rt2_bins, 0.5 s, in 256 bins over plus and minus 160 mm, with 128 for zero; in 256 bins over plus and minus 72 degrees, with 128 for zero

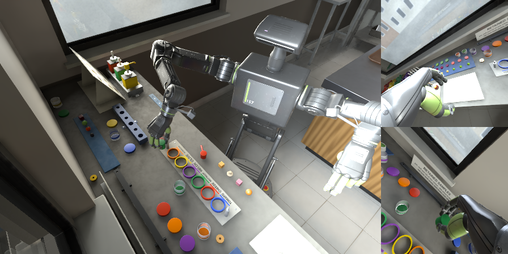R 507 -264 208, -1 -2 -100, 98 -17 -1, 20, tips 18 29 124, 23 62 124, 4 65 125, -10 43 56, -22 42 50. L 422 332 346, 1 0 -100, -100 0 -1, 59, tips 15 -10 124, 24 -84 126, 7 -84 125, -10 -40 66, -21 -39 59. Base. Camera 959 160 962, -58 -36 -73, -54 84 1

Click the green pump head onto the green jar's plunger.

0 128 131 128 128 128 128 243 127 128 128 128 128 128 128 128 128 128 128 128 128 128 128 128 131 127 128 128 128 99 128 128 128 128 128 128 128 128 128 128 128 128 128 128 128 125 120 125
